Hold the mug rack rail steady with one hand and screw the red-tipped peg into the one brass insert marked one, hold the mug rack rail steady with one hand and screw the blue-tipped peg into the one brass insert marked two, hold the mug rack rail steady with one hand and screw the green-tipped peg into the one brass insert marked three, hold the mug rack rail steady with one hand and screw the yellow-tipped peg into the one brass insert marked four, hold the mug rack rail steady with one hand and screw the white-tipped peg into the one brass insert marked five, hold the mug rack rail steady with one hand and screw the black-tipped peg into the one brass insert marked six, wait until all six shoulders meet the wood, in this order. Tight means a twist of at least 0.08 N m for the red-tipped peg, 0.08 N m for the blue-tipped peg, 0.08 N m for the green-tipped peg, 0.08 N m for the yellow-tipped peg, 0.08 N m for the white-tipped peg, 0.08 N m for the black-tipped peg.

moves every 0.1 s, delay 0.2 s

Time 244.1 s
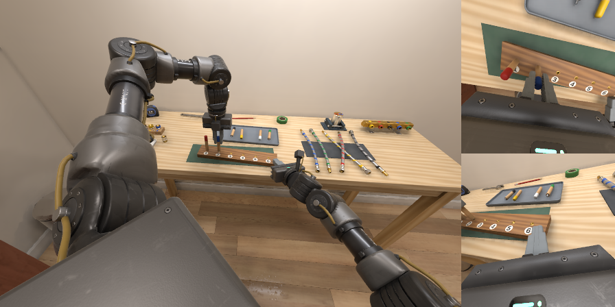C541 R544627384482533593598500519000e573598259 L485617403500600500597500476013e437531370

L500501501499557500500
L500501501499557500500e499501500
L500501501499557499500
L500501501499556499500
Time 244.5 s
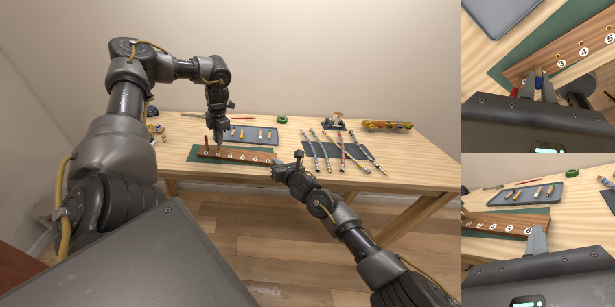C541 R544627384482533593598500519000e573597259 L485617402499600500548500412013e438531370

L500501501500556500500
L500501501499556500500e500501500
L500501501499557500500
L500501501499552500500
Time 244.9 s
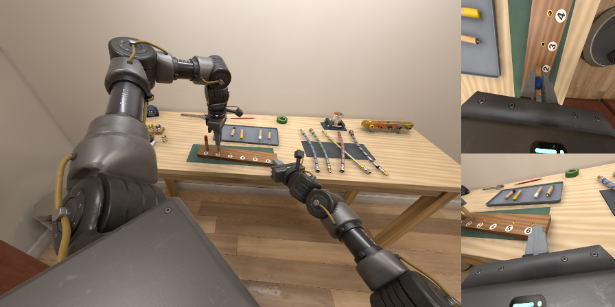C541 R544627384482533593598500519000e573598259 L485617402500600500467500406013e437531370

L500501501499534500500
hold
hold
hold
